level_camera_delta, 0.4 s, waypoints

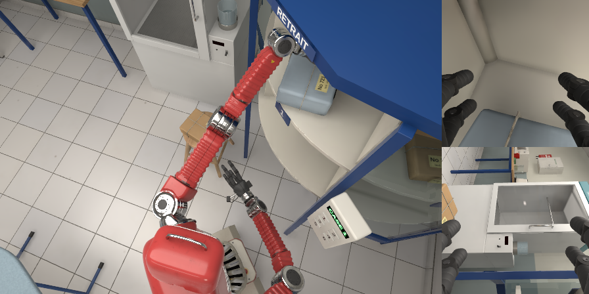R -45 1319 458, -56 0 83, -1 -100 0, 117, tips 18 -66 146, 18 66 147, -18 66 147, -18 -66 147. L 370 768 665, 94 32 4, -3 21 -98, 90, tips 18 53 146, 18 -53 147, -18 -53 147, -18 53 147. Camera 2206, -5 91 40, 100 6 0

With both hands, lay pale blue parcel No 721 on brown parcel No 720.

R500500500500500500499t500501500r500500500 L527513470500495515499i500501499m500500500r500500499
